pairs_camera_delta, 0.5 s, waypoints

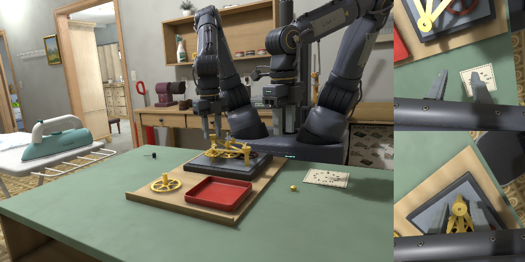R 53 11 918, 8 97 22, 89 -17 42, 34. L 230 -4 721, 8 97 22, 82 -19 55, 38. Base. Camera 311, -8 -97 -22

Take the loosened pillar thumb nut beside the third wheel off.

R: position x=+0 y=+0 z=+0 rotation rx=-0.3 ry=-1.1 rz=-0.1 grip=-34 | L: position x=+0 y=+0 z=+0 | base forward=+0 left=+0 turn_left=+0.0
